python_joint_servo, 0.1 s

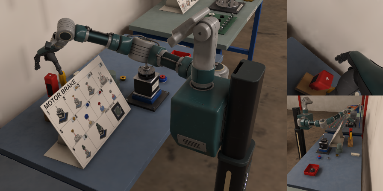R joints 92 10 -63 55 54 -81 33, 739 3 1013, 1 1 -100, 99 11 1, 96, tips 16 -12 123, 23 106 124, 6 106 125, -10 40 66, -22 39 60. Torso joints 570. Base. Camera -276 972 1803, 41 -71 -57, -87 -48 -2
arm.servo_j([1.602, 0.178, -1.105, 0.955, 0.948, -1.414, 0.573])
arm.gripper.move(0.096)
arm.move_thumb(0.016, -0.012, 0.123)
arm.move_index(0.023, 0.106, 0.124)
arm.move_middle(0.006, 0.106, 0.125)
arm.move_ring(-0.010, 0.040, 0.066)
arm.move_little(-0.022, 0.039, 0.060)
torso.move(0.570)
base.move(0.000, 0.000, 0.000)

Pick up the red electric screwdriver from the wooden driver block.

arm.servo_j([1.577, 0.184, -1.110, 0.972, 0.934, -1.401, 0.589])
arm.gripper.move(0.088)
arm.move_thumb(0.015, 0.000, 0.124)
arm.move_index(0.023, 0.096, 0.125)
arm.move_middle(0.006, 0.099, 0.125)
arm.move_little(-0.021, 0.039, 0.060)
